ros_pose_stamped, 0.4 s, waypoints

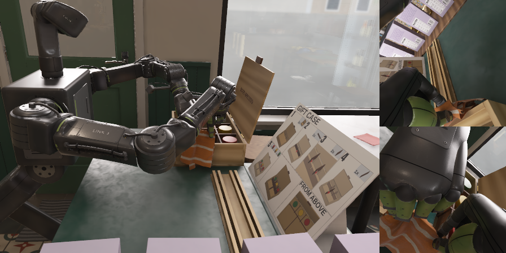R 531 15 941, 3 5 -100, 4 100 6, 0, tips 14 37 125, 17 51 125, 6 45 63, -10 43 56, -22 42 51. L 453 20 941, 28 -3 -96, -10 99 -6, 0, tips 14 -39 125, 16 -53 126, 7 -45 63, -11 -43 56, -22 -41 51. Base. Camera 368 -901 1347, 9 92 -38, 100 -8 4
right_pose: {position: {x: 0.5308, y: 0.0154, z: 0.9410}, orientation: {x: 0.022, y: 0.999, z: 0.028, w: 0.015}}
right_gripper: {position: 0.0000}
right_thumb: {thumb_x: 0.0139, thumb_y: 0.0374, thumb_z: 0.1254}
right_index: {index_x: 0.0167, index_y: 0.0509, index_z: 0.1254}
right_middle: {middle_x: 0.0065, middle_y: 0.0451, middle_z: 0.0625}
right_ring: {ring_x: -0.0102, ring_y: 0.0426, ring_z: 0.0558}
right_little: {little_x: -0.0219, little_y: 0.0420, little_z: 0.0510}
left_pose: {position: {x: 0.4529, y: 0.0198, z: 0.9409}, orientation: {x: -0.053, y: 0.988, z: -0.021, w: 0.142}}
left_gripper: {position: 0.0000}
left_thumb: {thumb_x: 0.0143, thumb_y: -0.0387, thumb_z: 0.1253}
left_index: {index_x: 0.0164, index_y: -0.0526, index_z: 0.1259}
left_middle: {middle_x: 0.0066, middle_y: -0.0447, middle_z: 0.0625}
left_ring: {ring_x: -0.0105, ring_y: -0.0434, ring_z: 0.0557}
left_little: {little_x: -0.0220, little_y: -0.0414, little_z: 0.0511}
base: {forward: 0.0000, left: 0.0000, turn_left: 0.000}

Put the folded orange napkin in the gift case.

right_pose: {position: {x: 0.5311, y: 0.1115, z: 0.8866}, orientation: {x: 0.021, y: 0.999, z: 0.028, w: 0.016}}
right_gripper: {position: 0.0007}
right_thumb: {thumb_x: 0.0173, thumb_y: 0.0594, thumb_z: 0.1174}
right_index: {index_x: 0.0200, index_y: 0.0331, index_z: 0.1178}
right_middle: {middle_x: 0.0065, middle_y: 0.0451, middle_z: 0.0624}
right_ring: {ring_x: -0.0100, ring_y: 0.0426, ring_z: 0.0557}
right_little: {little_x: -0.0211, little_y: 0.0411, little_z: 0.0518}
left_pose: {position: {x: 0.4522, y: 0.1152, z: 0.8857}, orientation: {x: -0.053, y: 0.988, z: -0.020, w: 0.141}}
left_thumb: {thumb_x: 0.0170, thumb_y: -0.0601, thumb_z: 0.1167}
left_index: {index_x: 0.0209, index_y: -0.0308, index_z: 0.1166}
left_middle: {middle_x: 0.0066, middle_y: -0.0447, middle_z: 0.0624}
left_ring: {ring_x: -0.0107, ring_y: -0.0437, ring_z: 0.0554}
left_little: {little_x: -0.0212, little_y: -0.0406, little_z: 0.0514}
